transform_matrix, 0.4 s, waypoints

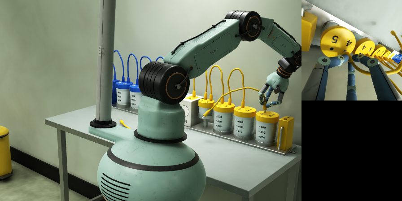R 650 -13 185, 2 46 -89, 6 88 46, 8, tips 0 -17 144, 9 3 146, -8 3 145. Base. Camera -970 -802 676, 72 64 -27, 67 -75 0
matrix: -0.998 0.058 0.020 0.650 0.060 0.884 0.464 -0.013 0.009 0.464 -0.886 0.185; gripper: 0.008; thumb: 0.000 -0.017 0.144; index: 0.009 0.003 0.146; middle: -0.008 0.003 0.145
base: 0.000 0.000 0.000

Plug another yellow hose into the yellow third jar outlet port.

matrix: -0.998 0.058 0.020 0.652 0.061 0.883 0.465 -0.011 0.009 0.465 -0.885 0.182; gripper: 0.018; thumb: 0.000 0.004 0.133; index: -0.021 -0.012 0.121; middle: 0.020 -0.011 0.121
